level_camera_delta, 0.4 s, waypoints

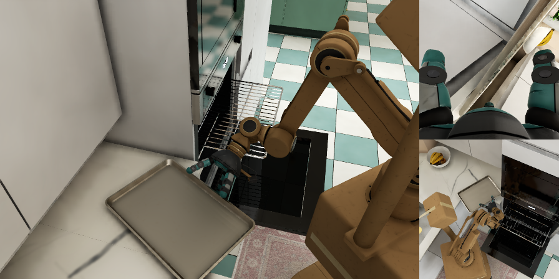R 5 856 724, -60 48 -64, -33 -88 -35, 133, tips 0 -81 120, 70 40 120, -70 40 120. Camera 874, 0 68 74, 100 0 0

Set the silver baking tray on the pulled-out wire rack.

R461533460500503500500i500500500
